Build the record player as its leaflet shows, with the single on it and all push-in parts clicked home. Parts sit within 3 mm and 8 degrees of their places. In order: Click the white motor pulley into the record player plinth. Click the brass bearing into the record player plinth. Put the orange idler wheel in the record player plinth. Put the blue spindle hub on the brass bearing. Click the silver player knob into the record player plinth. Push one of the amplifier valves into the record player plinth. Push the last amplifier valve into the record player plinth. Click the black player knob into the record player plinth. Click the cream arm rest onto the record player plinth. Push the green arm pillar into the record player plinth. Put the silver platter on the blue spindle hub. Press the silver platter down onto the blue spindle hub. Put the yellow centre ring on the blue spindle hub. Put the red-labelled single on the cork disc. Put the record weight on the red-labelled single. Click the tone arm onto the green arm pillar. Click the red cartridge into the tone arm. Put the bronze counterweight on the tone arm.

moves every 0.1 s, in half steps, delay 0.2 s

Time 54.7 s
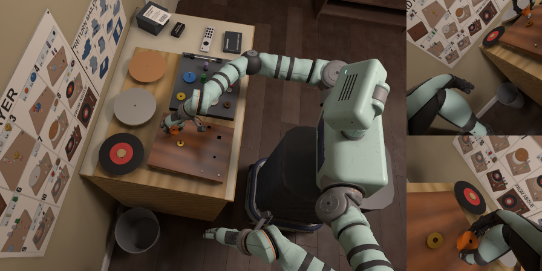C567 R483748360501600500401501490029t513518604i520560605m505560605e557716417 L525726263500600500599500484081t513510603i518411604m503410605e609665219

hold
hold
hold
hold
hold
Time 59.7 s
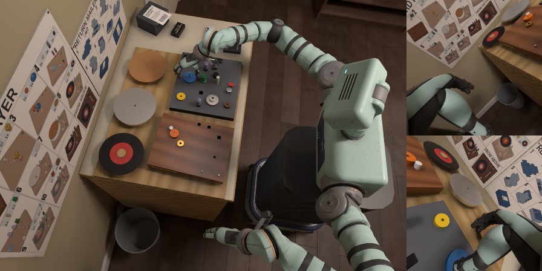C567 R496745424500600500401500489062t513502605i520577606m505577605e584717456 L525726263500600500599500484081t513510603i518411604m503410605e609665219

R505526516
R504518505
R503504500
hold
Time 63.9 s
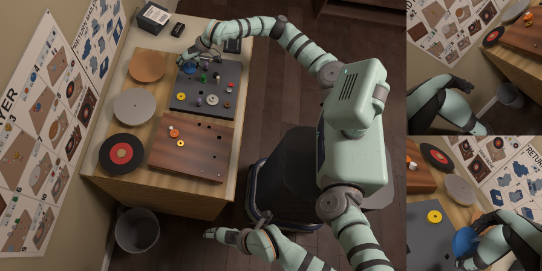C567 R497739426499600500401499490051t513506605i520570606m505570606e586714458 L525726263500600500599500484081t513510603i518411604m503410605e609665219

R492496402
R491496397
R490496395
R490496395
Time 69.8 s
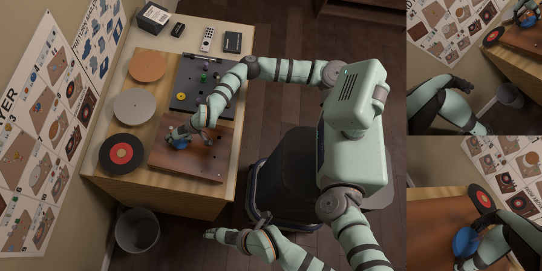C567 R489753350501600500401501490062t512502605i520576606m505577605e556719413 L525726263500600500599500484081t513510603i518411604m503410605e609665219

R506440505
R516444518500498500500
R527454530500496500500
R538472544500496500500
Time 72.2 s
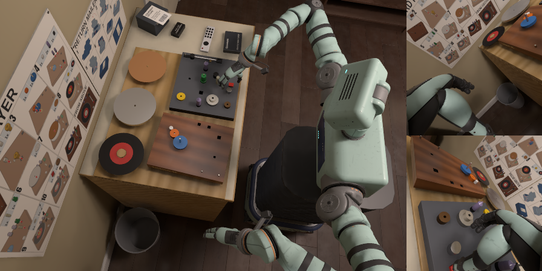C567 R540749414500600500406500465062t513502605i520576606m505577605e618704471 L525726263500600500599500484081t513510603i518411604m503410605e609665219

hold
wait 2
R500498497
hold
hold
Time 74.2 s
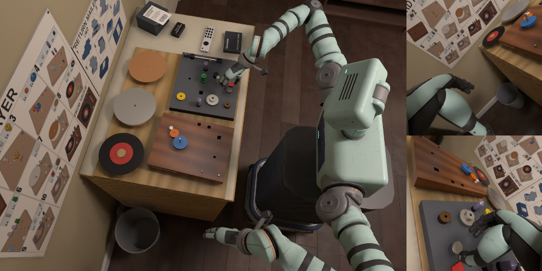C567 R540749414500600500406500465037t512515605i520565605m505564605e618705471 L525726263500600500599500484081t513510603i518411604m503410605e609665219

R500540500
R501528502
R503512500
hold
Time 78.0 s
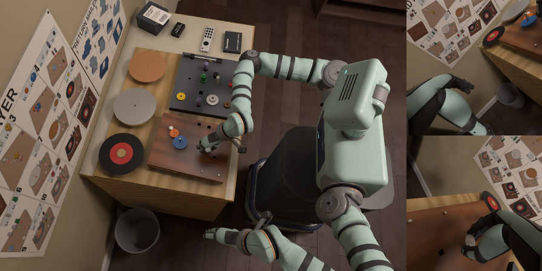C567 R515747338501600501401501485018t513525604i520555605m506555606e555714413 L525726262500600500599500484081t513510603i518411604m503410605e609665219

R487506462498502501500
R492516479498502501500
R497516490
R500508497
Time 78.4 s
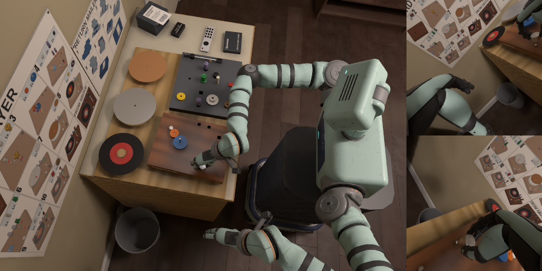C567 R511748324500600501401501489018t513525604i520555605m506555606e553713398 L525726262500600500599500484081t513510603i518411604m503410605e609665219

hold
hold
hold
Rt500507499m500495498
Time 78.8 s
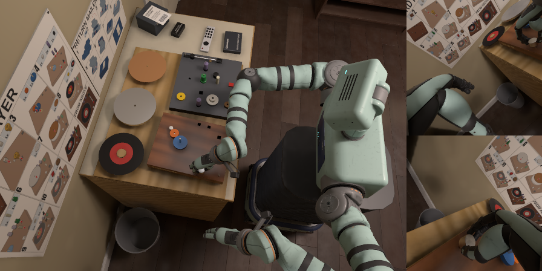C567 R510751322500600500401500490018t513525604i520555605m506555606e553715397 L525726263500600500599500484081t513510603i518411604m503410605e609665219

R502496503
R504496505
hold
hold
hold
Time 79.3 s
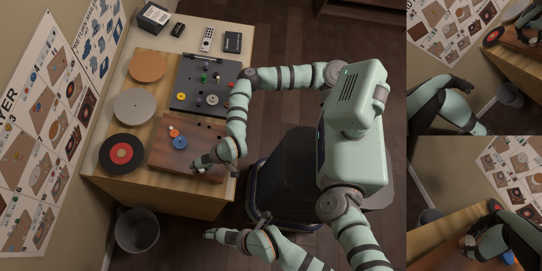C567 R510751322500600500401500490018t513524605i520555605m506554605e553715397 L525726262500600500599500484081t513510603i518411604m503410605e609665219

R504502502
R505508504
R504512502
R504514502
R504508502
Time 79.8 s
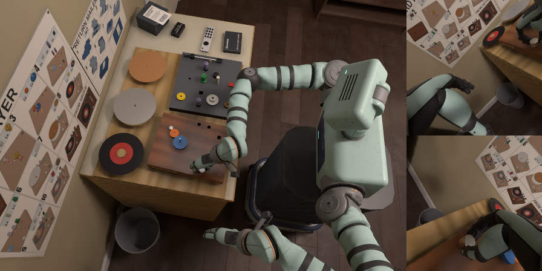C567 R510752323500600500401500490018t513524605i520555605m506554605e553716397 L525726262500600500599500484081t513510603i518411604m503410605e609665219

R503500500
hold
hold
Rt500506499i500497500m499497499
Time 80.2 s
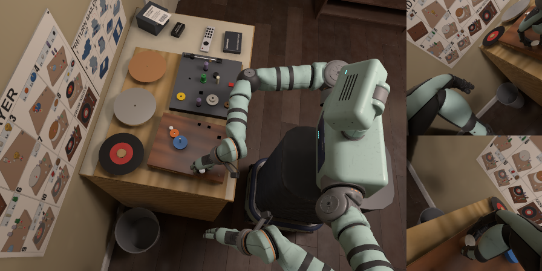C567 R511755322500600500401500490018t513524605i520555605m506554605e554717397 L525726262500600500599500484081t513510603i518411604m503410605e609665219

Rt500502500i500499500m500499500
Rt500499500i500501500m500501500
Rt500499500
Rt500498500i500502500m500502500
Rt500498500i500503500m500503500
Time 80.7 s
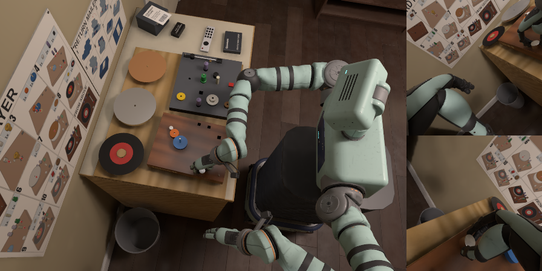C567 R511754322500600500401500490020t512523605i520556606m506555606e554717397 L525726263500600500599500484081t513510603i518411604m503410605e609665219

Rt500494500i500505500m500506500
Rt500496500m500504500
Ri500502500
Rt500499499
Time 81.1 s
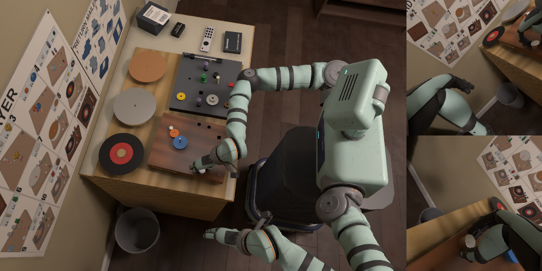C567 R511755322500600500401500490028t512519605i520560606m506560605e554717397 L525726263500600500599500484081t513510603i518411604m503410605e609665219

hold
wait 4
R501484502
R498472501
R487476499t500501500
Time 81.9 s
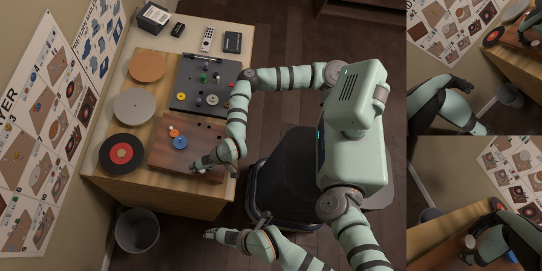C567 R511754322500600500401500490030t512517604i520561606m506561605e554717397 L525726263500600500599500484081t513510603i518411604m503410605e609665219

R476488501
R477500499
R484506499
R493512500
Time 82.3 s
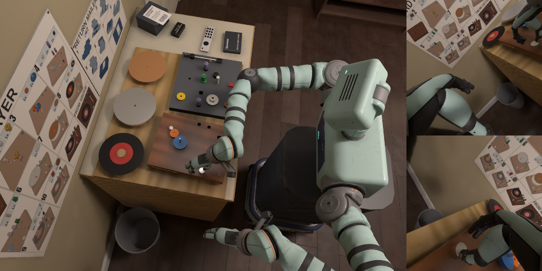C567 R507751322500600500401500490030t512518604i520561606m506561605e553715396 L525726263500600500599500484081t513510603i518411604m503410605e609665219

R500516503
R502524503t501501500
R500528503
R497530502
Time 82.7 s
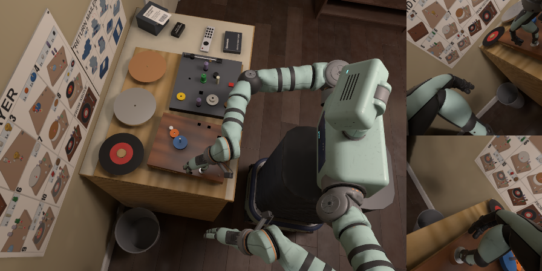C567 R505752322500600500401500490030t512518604i520561606m506561605e553716395 L526726263500600500599500484081t513510603i518411604m503410605e609665219

R494528502t501499502
R497528500
R500528497
R504530499
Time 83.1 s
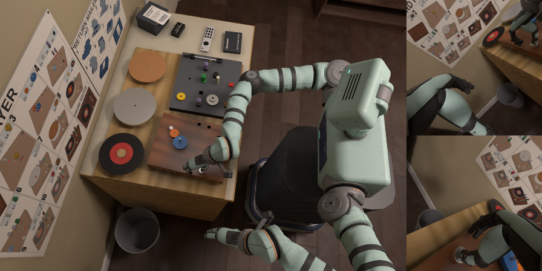C567 R505752322501600500401501489031t512517604i520561606m506561605e554717394 L526726263500600500599500484081t513510603i518411604m503410605e608665218

R505530504
R503530508t504499502
R502530509
R498530507t503497502
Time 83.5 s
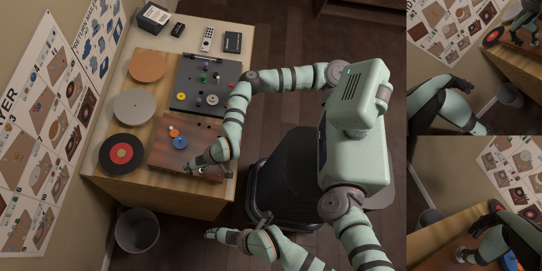C567 R506752322502600500401502489028t511520604i520561606m506561605e554716394 L526726263500600500599500484081t513510603i518411604m503410605e608665218

R494528505t502495502
R497514502
R500498500t500496501
R509492498
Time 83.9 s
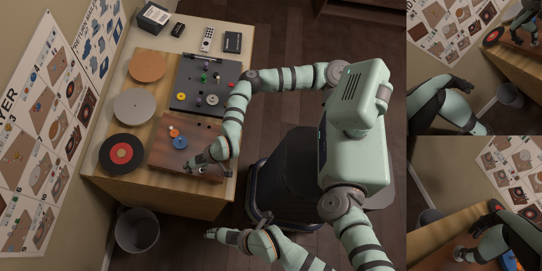C567 R505752322502600500401502489029t514519605i520561606m506561605e553716395 L526726263500600500599500484081t513510603i518411604m503410605e608665218

R520488500
R531490505
R534498505t499501499
R522514503t499502499
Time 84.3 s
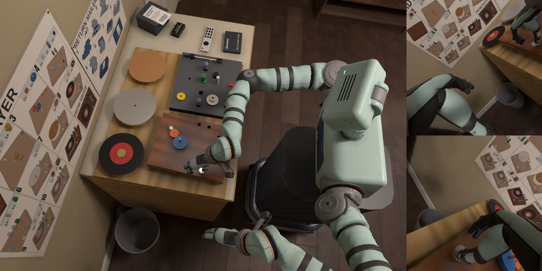C567 R507751322501600500401501490032t514516606i520561606m506561605e553716396 L525726262500600500599500484081t513510603i518411604m503410605e609665219

R508524501
R503518500
hold
hold
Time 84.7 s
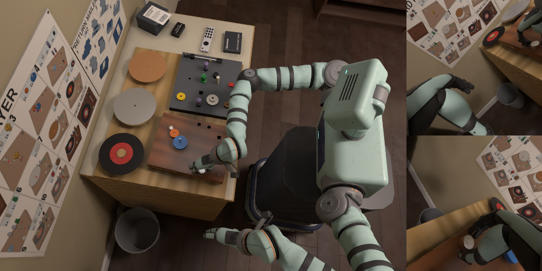C567 R510755322500600500401500490030t513518605i520561606m506561605e554717397 L525726263500600500599500484081t513510603i518411604m503410605e609665219

hold
Rt499506500i500494500m500494500
R501498502
Rt500506500i500494500m500494500
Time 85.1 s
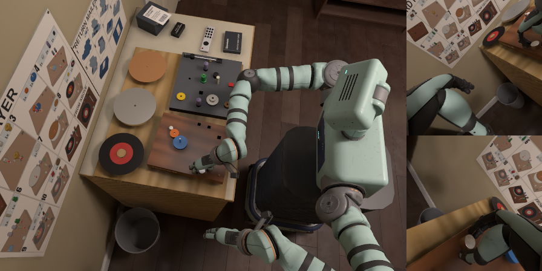C567 R511755322500600500401500490030t513518605i520561606m506561605e554718397 L525726263500600500599500484081t513510603i518411604m503410605e609665219

Rt500506500i500494500m500494500
Rt500500499i500494500m500494500
Rt500504499i500498499m500498499
Rt501506498i499498498
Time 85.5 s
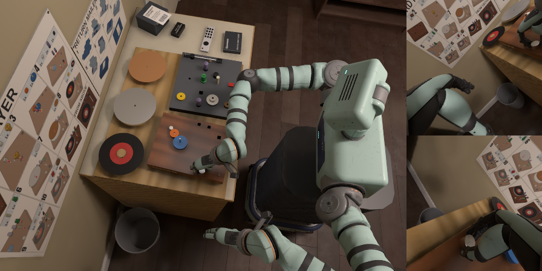C567 R510755322500600500401500490019t512523605i520554606m506554606e554718397 L525726263500600500599500484081t513510603i518411604m503410605e609665219

Ri499499499
R504496502
R501490502
R501490502
hold
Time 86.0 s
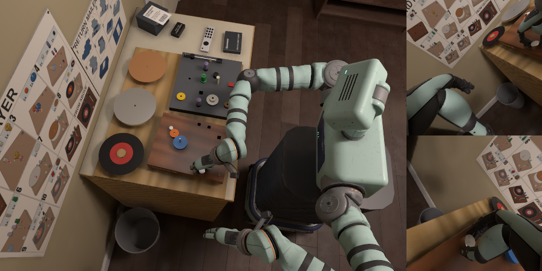C567 R510755322500600500401500490018t513523604i520555606m506555606e554718397 L525726263500600500599500484081t513510603i518411604m503410605e609665219

hold
Rt500502500
Rt500501500i500500499m500501500
Rt500499500i500501500
Rt500499500i500502500m500502500
Rt500498500i500503501m500503500
Rt500497500i500504500m500503500
Rt500496500i500505500m500505500
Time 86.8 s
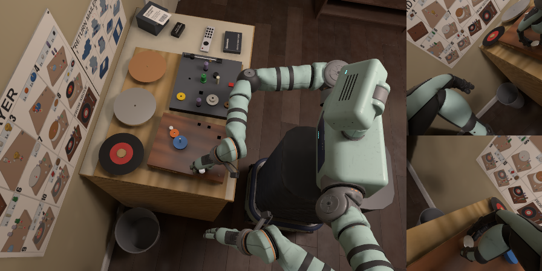C567 R510754322500600500401500490021t512522605i520556605m506555606e554717397 L525726263500600500599500484081t513510603i518411604m503410605e609665219

hold
R503496500i500502500
hold
hold
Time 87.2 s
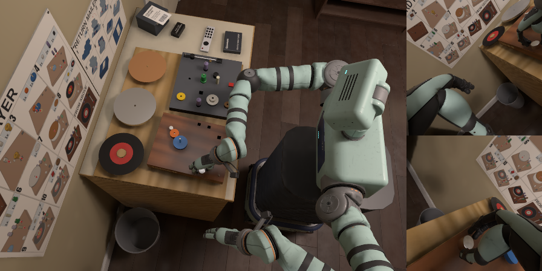C567 R510754322500600500401500490029t512518605i520560606m506560606e554717397 L525726263500600500599500484081t513510603i518411604m503410605e609665219

hold
R502488503
R502474503
R503460508500502500500
R503452518
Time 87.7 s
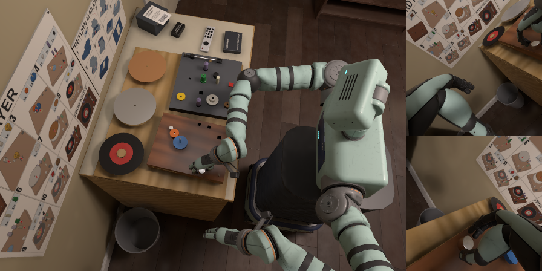C567 R510753322500600500401500490031t512518605i520561606m506561606e554717397 L525726263500600500599500484081t513510603i518411604m503410605e609665219

R502456533500504500500
R501470552500506500500
R499484570500506500500
R499494587499508498500
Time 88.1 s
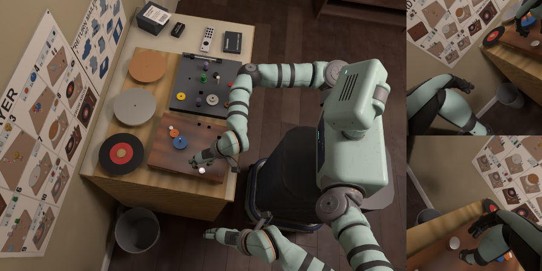C567 R510744326500600500400500491031t512518605i520561606m506561606e553712400 L525726262500600500599500484081t513510603i518411604m503410605e609665219

R499496600499510498500
R498496606500510500500
R499498607502512499500
R498498606502512499500e533510572
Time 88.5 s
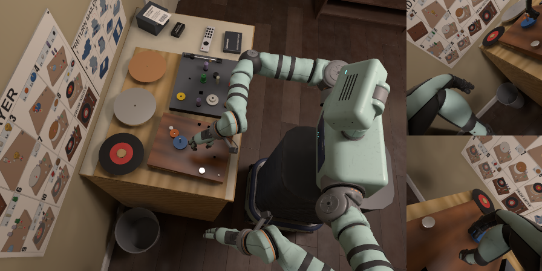C567 R509743344500600499400500497031t512518605i520561606m506561606e556711416 L525726263500600500599500484081t513510603i518411604m503410605e609665219

R498496606502510499500e538512572
R499498607500510500500
R500498604500512500500
R499496603502512499500
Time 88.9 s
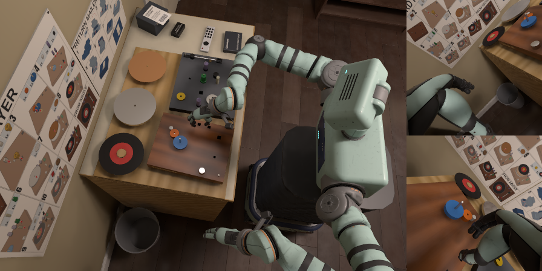C567 R508743368500600500400500506031t512518605i520561606m506561606e563713434 L525726263500600500599500484081t513510603i518411604m503410605e609665219

R498498588502508499500
R501500569501506502500
R500506547501506502500
R500516527
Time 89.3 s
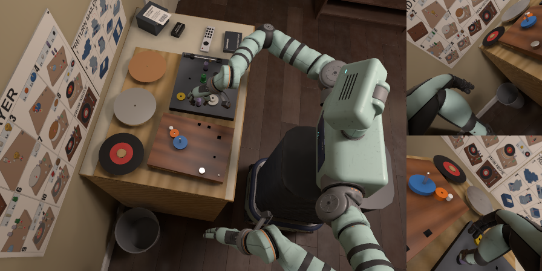C567 R508743389501600499401501513031t512518605i520561606m506561606e573713447 L525726263500600500599500484081t513510603i518411604m503410605e609665219

R501518514
hold
hold
hold
